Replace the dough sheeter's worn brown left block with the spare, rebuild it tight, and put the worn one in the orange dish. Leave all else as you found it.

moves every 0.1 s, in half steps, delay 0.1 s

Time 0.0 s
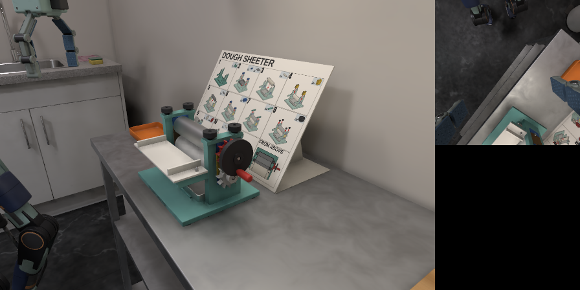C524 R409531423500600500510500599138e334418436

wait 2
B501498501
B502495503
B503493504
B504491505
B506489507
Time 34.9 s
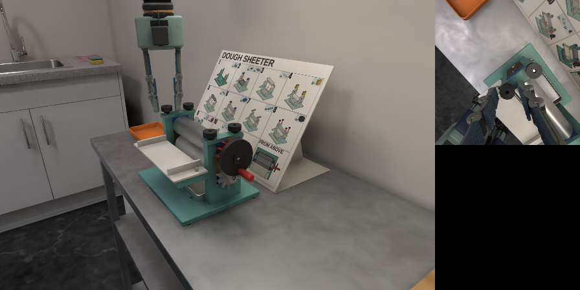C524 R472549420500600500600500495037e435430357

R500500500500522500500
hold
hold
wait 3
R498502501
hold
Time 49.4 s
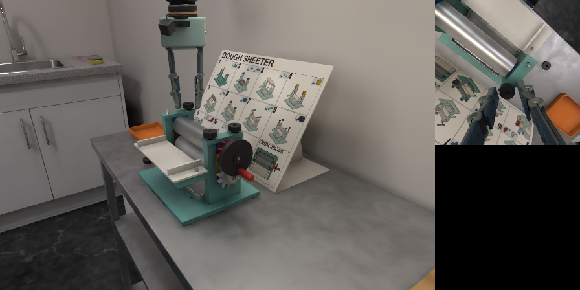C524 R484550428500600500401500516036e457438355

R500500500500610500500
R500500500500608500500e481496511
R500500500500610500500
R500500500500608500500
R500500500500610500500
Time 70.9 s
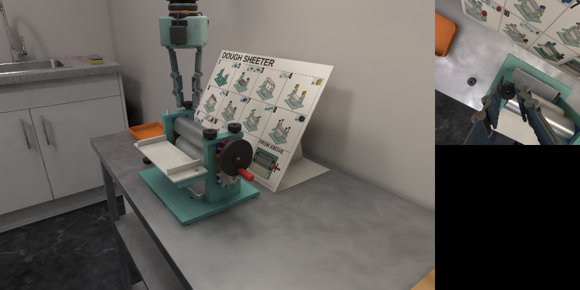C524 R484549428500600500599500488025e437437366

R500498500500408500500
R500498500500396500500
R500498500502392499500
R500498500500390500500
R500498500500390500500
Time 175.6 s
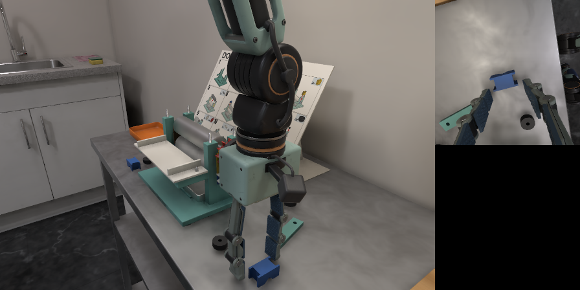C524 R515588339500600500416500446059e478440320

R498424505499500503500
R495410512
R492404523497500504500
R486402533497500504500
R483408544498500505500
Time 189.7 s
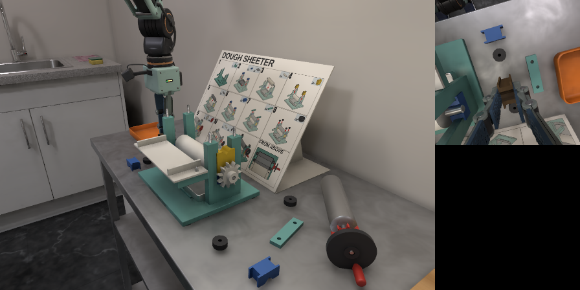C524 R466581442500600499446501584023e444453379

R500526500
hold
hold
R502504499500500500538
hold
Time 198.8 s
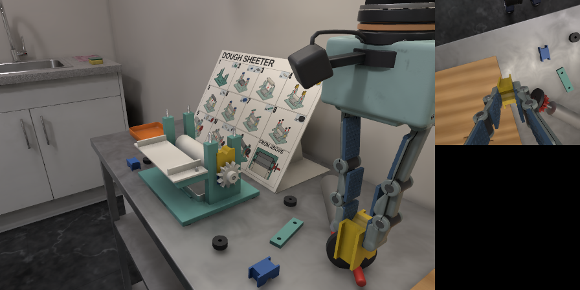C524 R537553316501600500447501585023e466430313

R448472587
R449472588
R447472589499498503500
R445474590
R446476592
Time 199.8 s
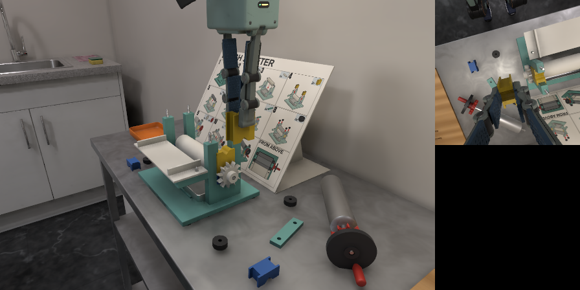C524 R509538367500600499446501584023e446422327

R446482592
R446486592
R445488593
R445492593
R445496593
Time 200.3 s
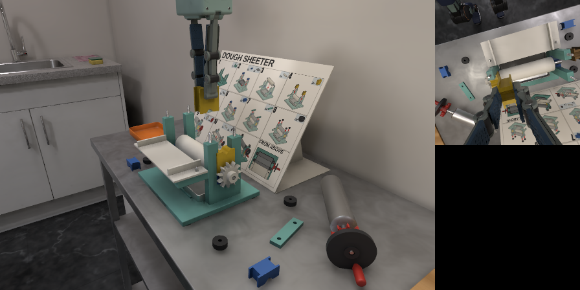C524 R494534393500600499446501584023e444423335

R446506592
R447514589
R451532580
R463544565
R479546540
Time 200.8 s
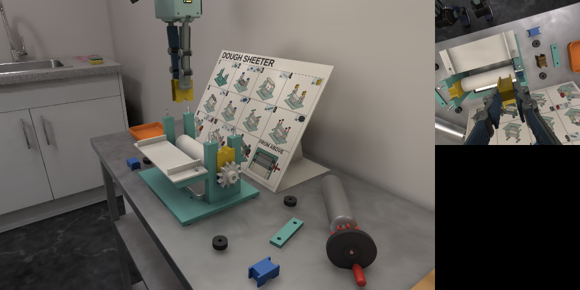C524 R481537418500600499446501584023e445428348

R491538517
R497522502
hold
R502500499
hold
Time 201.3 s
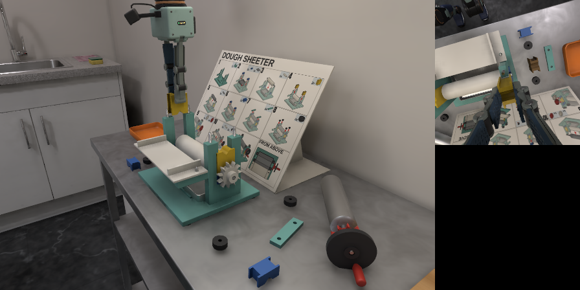C524 R478545424500600500446500584023e447432354

hold
R499502498
R501506497
R502510499
R500516500
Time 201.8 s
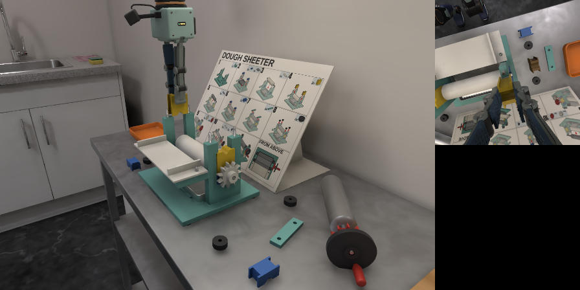C524 R478545423500600500446500584023e447432354

R500526500e514510504
R500538500e517514509
R500546500e513516515
R500550500e510516517
R500548500
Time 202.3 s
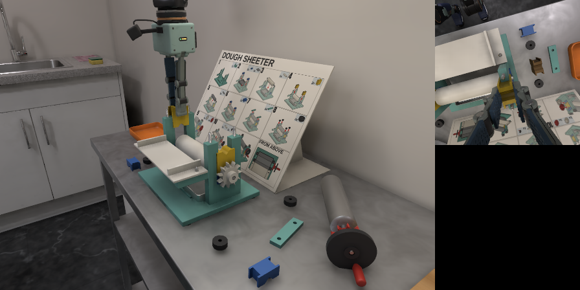C524 R478555423500600500446500584023e451436357

R500538500
R500528500
R500518500
R500508500
R500504500
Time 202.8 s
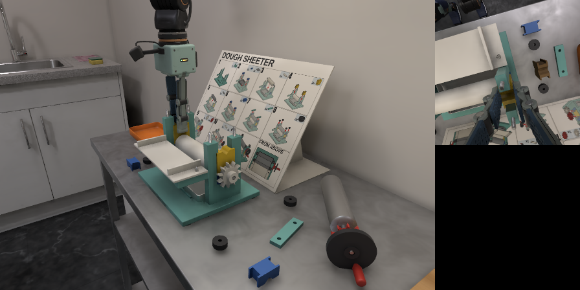C524 R478563423500600500446500584023e452439360

hold
hold
R500504500501500502536
hold
hold
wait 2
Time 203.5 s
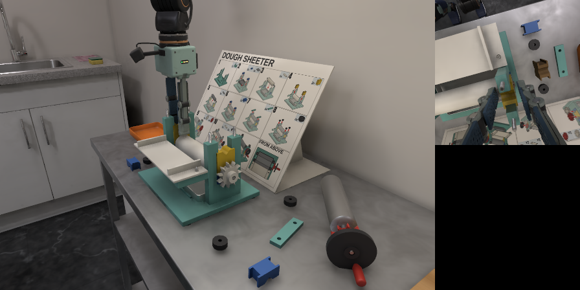C524 R478564423499600500446500584044e453439360

hold
R500490500
R500470500
R500448500
R500428500
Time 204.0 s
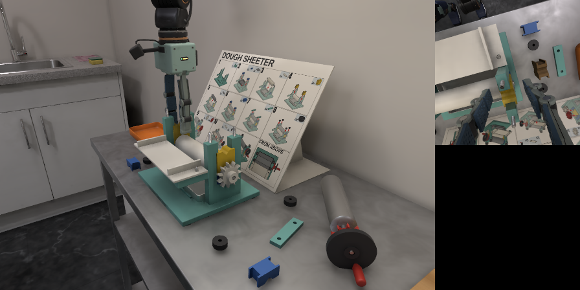C524 R478561423499600500446499584059e452438359

R502430499
R507450496
R521468488497498499500
R541476475499492498500
R562484458499486498500
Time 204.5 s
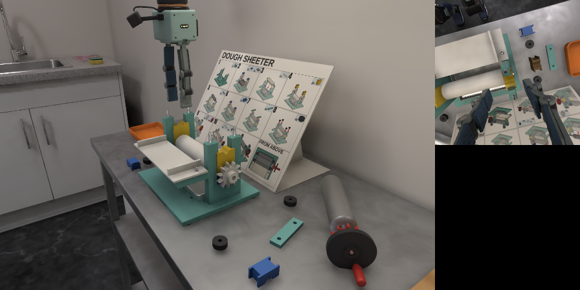C524 R481545422500600500445500583059e449432351

R580490446496480497500
R587496442496478497500
R588502441496476497500
R592508439495476496500
R591512442497476495500
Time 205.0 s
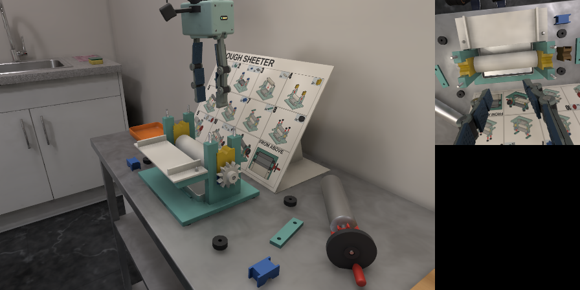C524 R503543406502600498429503570059e457432344

R588516444497476495500
R588520441495476496500
R588528441495476496500
R588532444495476496500
R581536445495476496500
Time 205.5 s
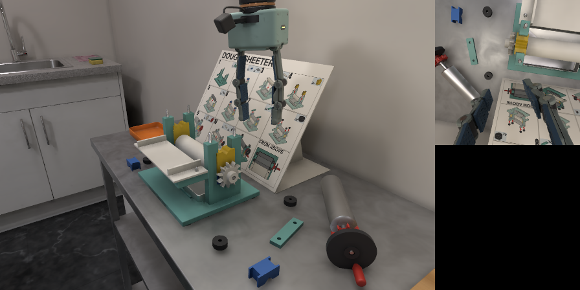C524 R525548390506600495416508554059e465436340

R584542446495476496500
R581546448495476496500
R581552448495476496500
R570558454496476497500
R563564457494478497500
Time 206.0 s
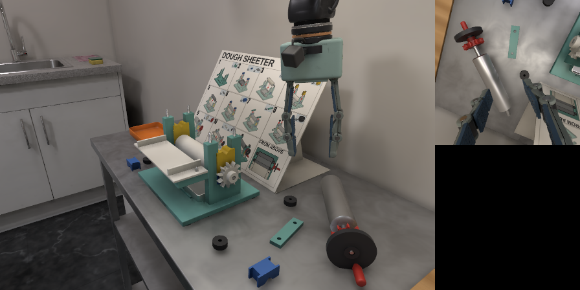C524 R547560375510599493406511533059e479446337

R547560469495484496500
R528548484
R512530493501498497500
R502512499
hold
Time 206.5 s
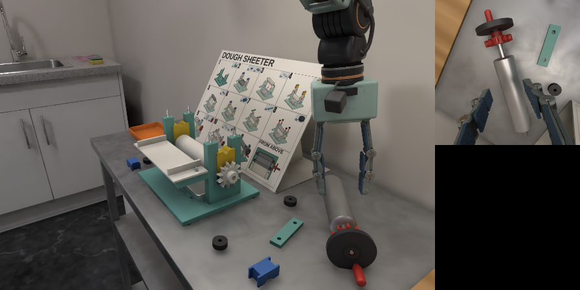C524 R557574367512599491403513521059e487456336

R500498500500500500500
hold
hold
R498514501
R500530500
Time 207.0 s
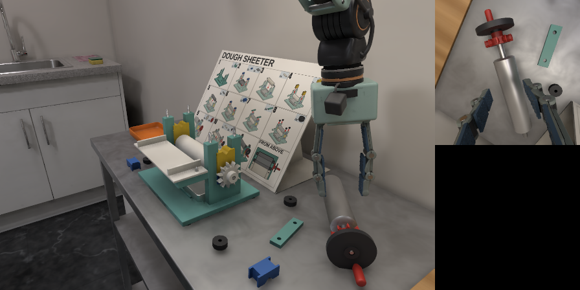C524 R557575367512599491403514520059e488456336

R500544500
R500546500
R500540500
R500530500
R500516500
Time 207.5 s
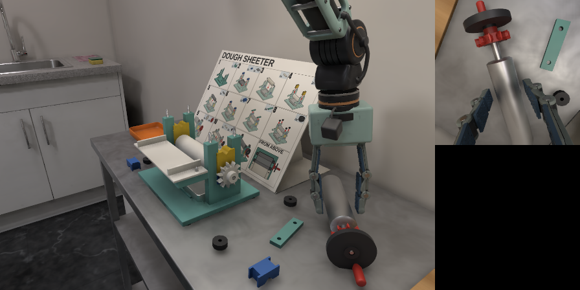C524 R557585367512599491403513520059e490461337

hold
R500500500
hold
R500500500500500500460
R500500500500500500460
R500500500500500500460
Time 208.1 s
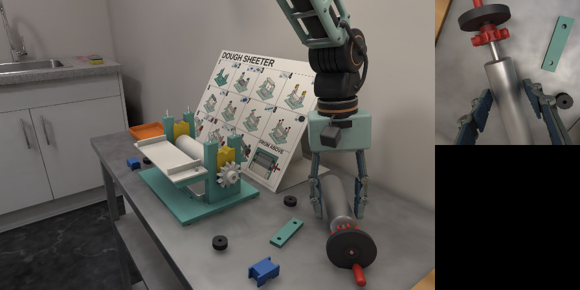C524 R557587367512599491403513520059e491463338

R500500500500500500460
R499500498500500500460
R499500498500500500490
R499496498500500500490
R499480498500500500490
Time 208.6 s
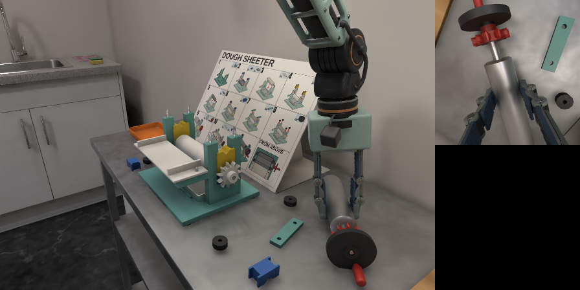C524 R557587367512599491403514520043e491462338

R496458497
R493424495
R477402488
R459398480
R443408480
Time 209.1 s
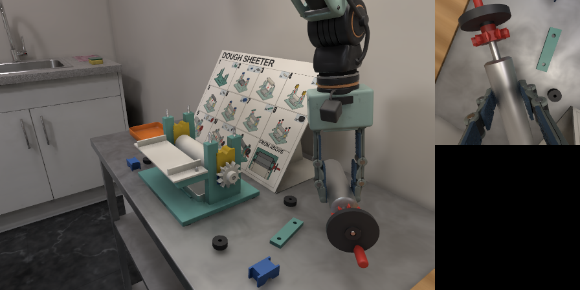C524 R555574365512599491403514520043e486453335

R431416491499494503500
R426418507498484508500
R423426527496468514500e462462478
R423434543496452518500e477476483
R423444555498446522500e483486494
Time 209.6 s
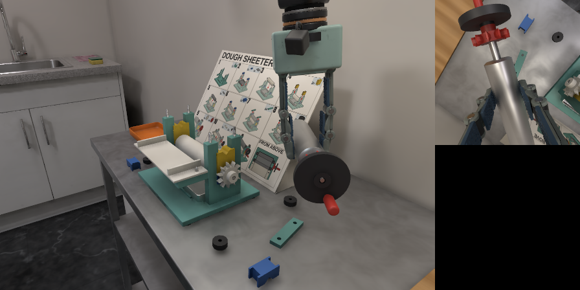C524 R534550367507599491400507502043e469434327

R423452567501444522500e490494503
R422462569503444521500
R420472570505446520500
R415486569504460516500
R412496568506476510500
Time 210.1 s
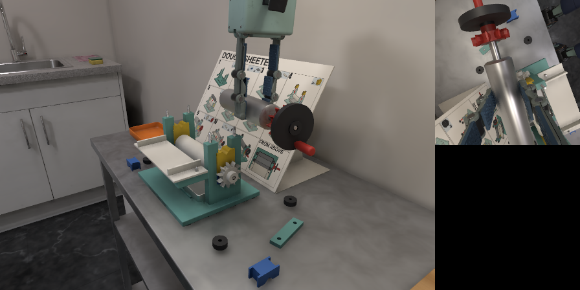C524 R516541383493599492411490456043e468434329

R419510555503490505500
R428520543
R448526529
R469524515
R489512504
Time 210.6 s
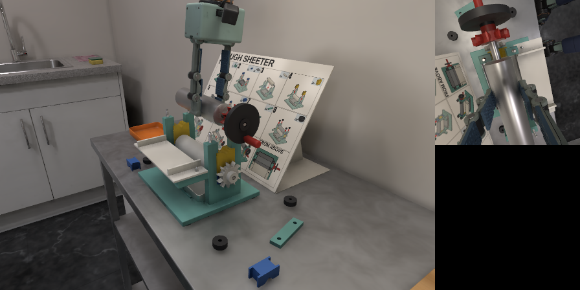C524 R495547398489599493417487446043e465434336

hold
hold
hold
R501504497
R501514497499500498500
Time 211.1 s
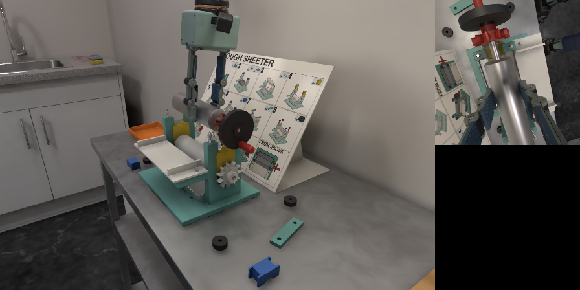C524 R494549399489599493416487446043e466435337

R499524498
R498530501
R498534501
R500534500
R499526498
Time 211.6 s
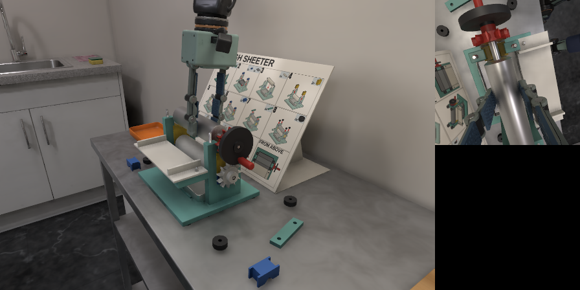C524 R494557399490599492416487447043e468437339

R499518498
R500510500
R500506500
R500500500
hold
hold
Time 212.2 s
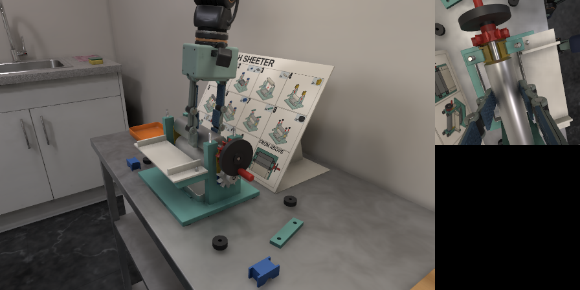C524 R494562398490599493416488447043e470440341

R499504498501500502515
hold
hold
hold
R500490500
R500470500
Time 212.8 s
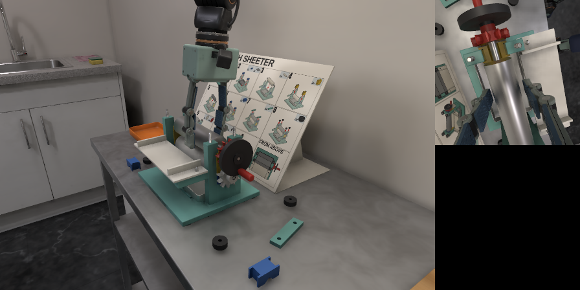C524 R494563398489599493416487447058e471440341

R500454500
R500446500
R506448490
R512452473499500498500
R519454448
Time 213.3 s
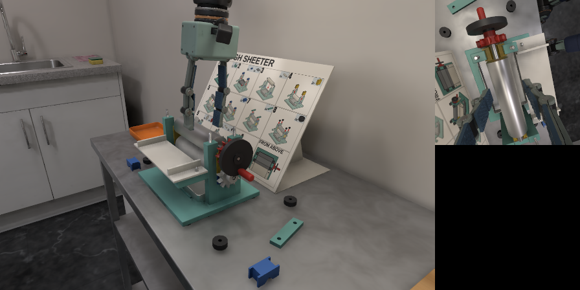C524 R495551397490599493416488447058e466435337

R526454428502500499500
R533460412503500496500
R539470402503500496500
R537488403501500497500
R538504401501500497500
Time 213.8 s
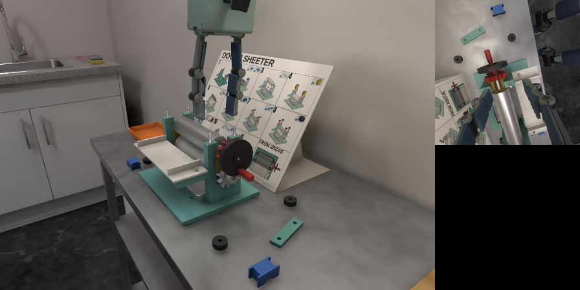C524 R502540377493600495416492446058e457426323

R537522403503498496500
R535540407503500496500
R533558415501500497500
R527574430500500496500
R523586443502500495500
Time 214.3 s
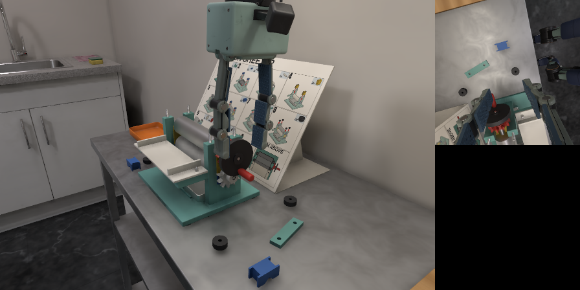C524 R511550349496600498416495446058e458426313

R517594456502500495500
R512598468503500496500
R508596482503500496500
R504582491502500495500
R501560497
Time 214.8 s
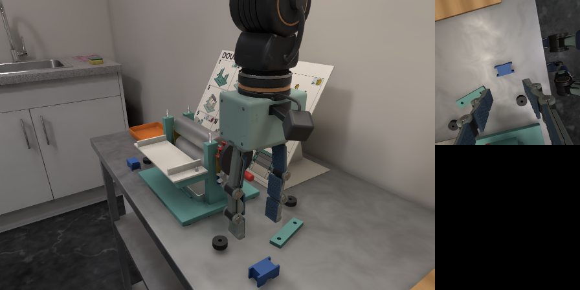C524 R515573339498600500416499446058e471434311

R500532500
R499514498
R500502500
hold
hold
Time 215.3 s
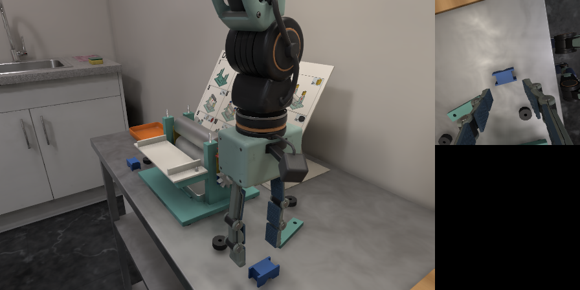C524 R515582339500600500416500446058e476438313

R500512500500500500496
R500526500
R500530500
R500524500
R500514500500500500500
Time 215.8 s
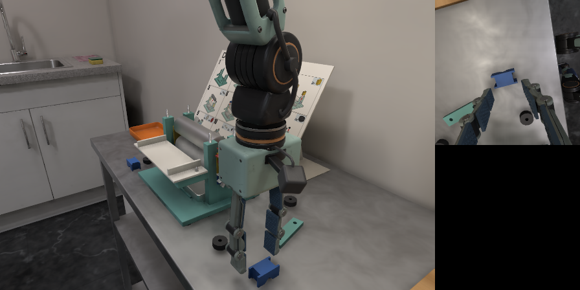C524 R515587339500600500416500445054e479440315

hold
hold
hold
hold
R500500500500500500486
hold
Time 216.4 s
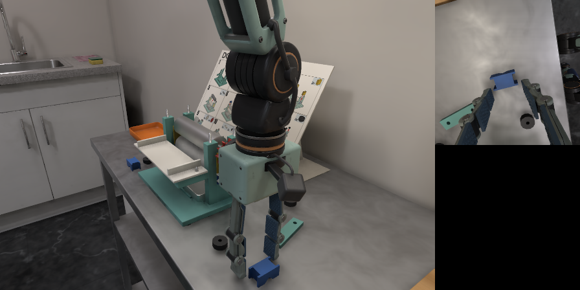C524 R515588339500600500416500446052e480442315

hold
hold
R500496500
R500480500
R499460503
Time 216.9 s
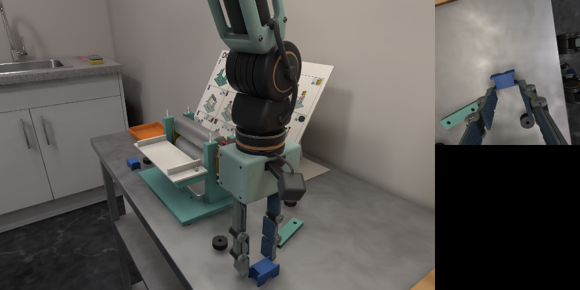C524 R515588339500600500416500445042e480441315

R498438513
R498418522
R499408531
R497404539
R494404547
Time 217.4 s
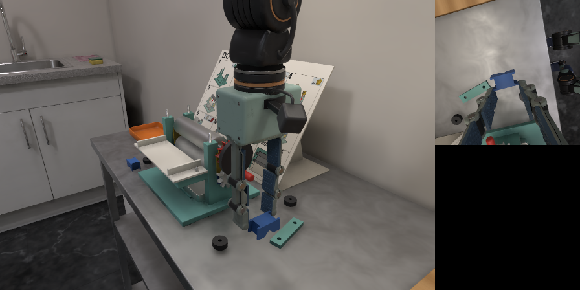C524 R515567344501600500416501446042e468432313

R492412551
R486418561
R479428569
R472444580
R465462589
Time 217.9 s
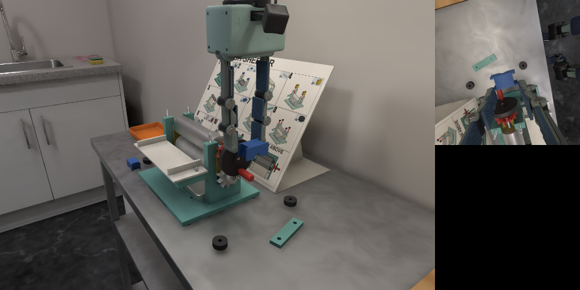C524 R511544361501600500416501446042e455424316

R462482595
R462500592
R466520579
R474534560
R487540535501500502500
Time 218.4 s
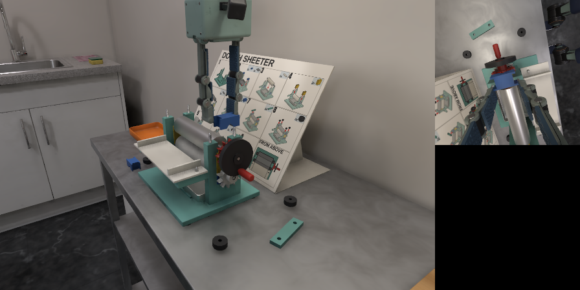C524 R502544385500600499416500446042e456426325

R494536515e526516510
R498522505
hold
hold
hold
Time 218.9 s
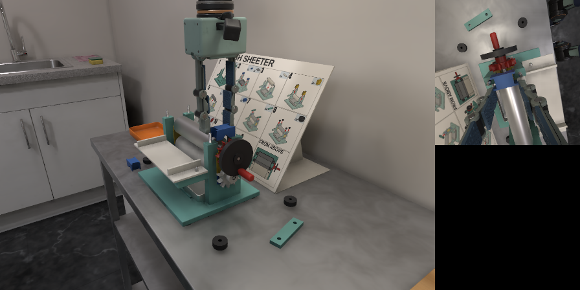C524 R501550388500600500416500446042e461429329

R499502498
R499506498
R500510500501500497500
R500514500
R500518500
R502520499
